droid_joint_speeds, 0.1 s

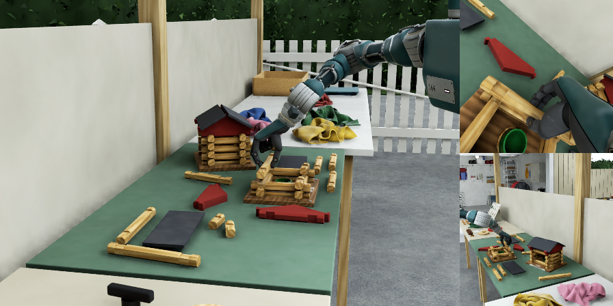R joints 61 75 -87 120 32 -63 83, 475 -298 91, -1 1 -100, 94 -34 -1, 17, tips 15 31 124, 24 63 125, 6 62 125, -10 43 56, -22 42 51. Torso joints 740. Base. Camera 810 1352 524, -13 -96 -23, -99 14 -1

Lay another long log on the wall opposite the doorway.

[-0.01, 0.04, 0.00, 0.00, 0.00, 0.04, -0.01, 0.98, 0.000, 0.000, 0.000, 0.000, 0.000, 0.000, 0.000, 0.000, 0.000, 0.000, 0.000, 0.000, 0.000, 0.000, 0.000, 0.000, 0.000, 0.000, 0.00]
